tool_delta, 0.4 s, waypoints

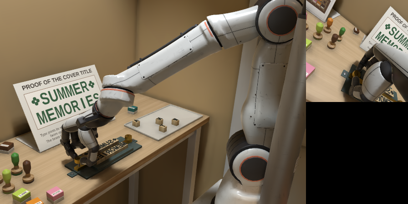R -197 539 832, -1 100 -1, -79 0 61, 8, tips 25 46 154, 25 86 156, 9 64 89, -14 60 79, -31 60 72. Base. Camera 571, 2 37 93, 100 -5 0

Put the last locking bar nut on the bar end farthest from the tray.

R499500501500500500492t501508497i501493498m500500500r500500500l501500500 B500500500
